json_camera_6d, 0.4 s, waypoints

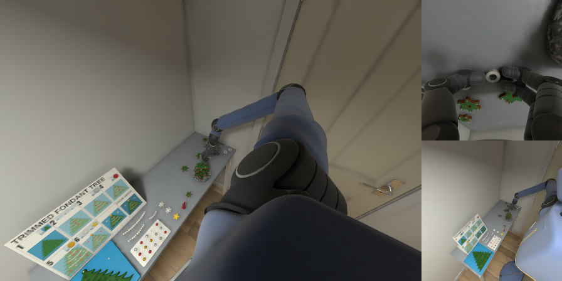R -9 136 1169, -13 61 78, -82 38 -43, 28, tips 0 -23 156, 15 28 158, -15 27 159. Base. Head -55 43. Camera 899, 0 -73 -68
{"arm": {"position": [-0.009, 0.136, 1.169], "rotation": [0.561, 0.695, -0.450, -0.818, 0.380, -0.432], "gripper": 0.028, "thumb": [0.000, -0.023, 0.156], "index": [0.015, 0.028, 0.158], "middle": [-0.015, 0.027, 0.159]}, "base": [0.000, 0.000, 0.000], "head": [-0.966, 0.743]}

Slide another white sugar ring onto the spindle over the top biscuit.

{"arm": {"position": [-0.009, 0.137, 1.170], "rotation": [0.562, 0.696, -0.448, -0.817, 0.384, -0.430], "gripper": 0.024, "thumb": [0.000, -0.020, 0.157], "index": [0.015, 0.026, 0.159], "middle": [-0.015, 0.026, 0.159]}, "base": [0.000, 0.000, 0.000], "head": [-0.965, 0.743]}
